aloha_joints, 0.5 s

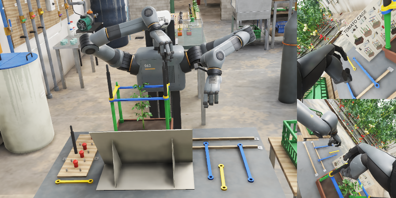R joints 116 58 -56 119 99 -84 63, 413 56 452, 6 2 -100, 85 52 6, 29, tips 17 24 123, 26 70 125, 6 70 125, -13 40 66. L joints 131 96 -122 127 87 -51 46, 558 246 262, 0 0 -100, -98 18 0, 14, tips 17 -25 108, 26 -68 109, 6 -44 75, -13 -41 67. Torso joints 456. Base. Camera 1913 137 910, -91 -11 -40, -9 99 -8
[2.290, 1.672, -2.125, 2.209, 1.519, -0.899, 0.807, 0.15, 0.017, -0.025, 0.108, 0.026, -0.068, 0.109, 0.006, -0.044, 0.075, -0.013, -0.041, 0.067, 2.029, 1.021, -0.976, 2.082, 1.733, -1.473, 1.097, 0.30, 0.017, 0.024, 0.123, 0.026, 0.070, 0.125, 0.006, 0.070, 0.125, -0.013, 0.040, 0.066, 0.456, 0.000, 0.000, 0.000]

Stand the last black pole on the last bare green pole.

[2.290, 1.673, -2.125, 2.209, 1.518, -0.898, 0.807, 0.15, 0.017, -0.024, 0.107, 0.026, -0.068, 0.109, 0.006, -0.044, 0.075, -0.013, -0.041, 0.066, 2.009, 1.180, -0.902, 2.062, 1.835, -1.539, 0.970, 0.30, 0.017, 0.023, 0.123, 0.026, 0.070, 0.125, 0.006, 0.069, 0.125, -0.013, 0.040, 0.066, 0.456, 0.000, 0.000, 0.000]
